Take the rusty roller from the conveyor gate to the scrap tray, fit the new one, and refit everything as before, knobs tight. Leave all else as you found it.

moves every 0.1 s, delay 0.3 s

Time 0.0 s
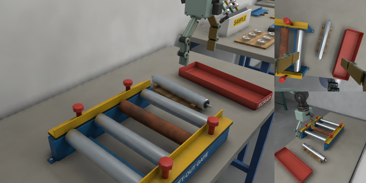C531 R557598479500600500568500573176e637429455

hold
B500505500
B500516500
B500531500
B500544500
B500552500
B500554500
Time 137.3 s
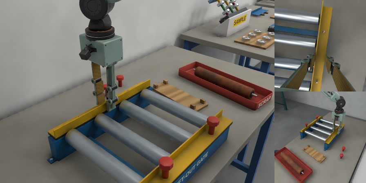C531 R472625447500600500427500568043e570477428

hold
hold
hold
R500487500
R500471501
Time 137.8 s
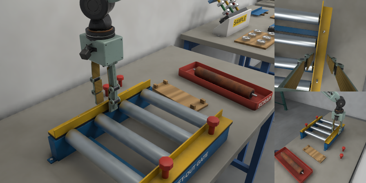C531 R472625447500600500427500568062e570477428

R500455508500499500500
R501452519500497500500
R504466538500493500500
R506483555500490499497
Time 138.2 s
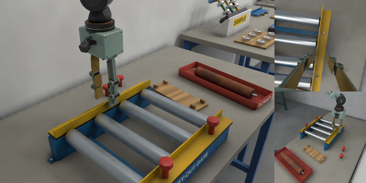C531 R473617447500600500427500568062e572474427

R506499565500489499500
R506501566500489499500
R507500565500489500500
R506502566500489500500
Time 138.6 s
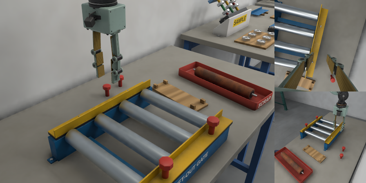C531 R474605465500600500419500559062e577468434

R507501565501489500500
R507502565502489501500
R507506563502488501500
R506514559501488501497
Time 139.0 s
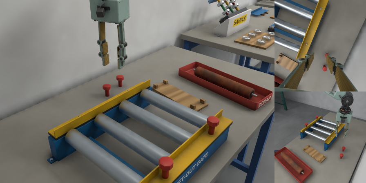C531 R477605492500600499411501545059e578475451

R504532544501487500500
R502547526502488500500
R500546510502491501500
R500533503502494501500
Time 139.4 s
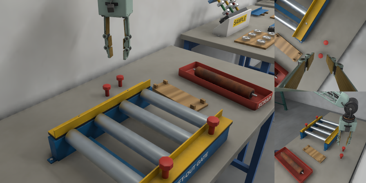C531 R480609518500600499404500529057e579484466

R501515500
R500506498
R500500499
hold
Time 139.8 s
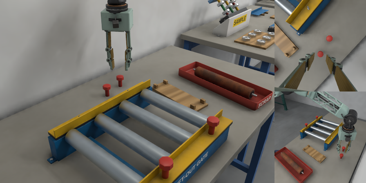C531 R480625522500600499401500516056e576495471

hold
hold
R499500499
hold
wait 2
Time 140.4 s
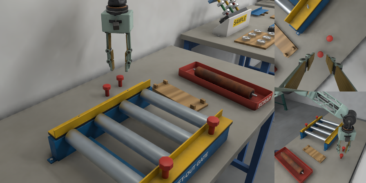C531 R480625522500600500401500517056e576494471

R500508500
R500517500
R500526499
R500528499
